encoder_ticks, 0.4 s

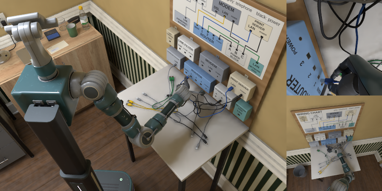R joints -14 29 41 89 64 -53 137, 452 -562 113, 100 -4 0, 0 0 -100, 1, tips 14 36 124, 16 58 126, 7 45 63, -10 43 56, -22 42 51. Torso joints 864. Base. Camera -626 -485 1248, 64 11 -76, 8 -99 -8
1888,2373,2512,3062,2779,1448,3603,1,14,36,124,16,58,126,7,45,63,-10,43,56,-22,42,51,864,0,0,2048

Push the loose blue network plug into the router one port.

1893,2401,2505,3050,2791,1399,3678,0,16,44,122,18,49,122,7,45,63,-10,43,56,-21,42,51,865,0,0,2048
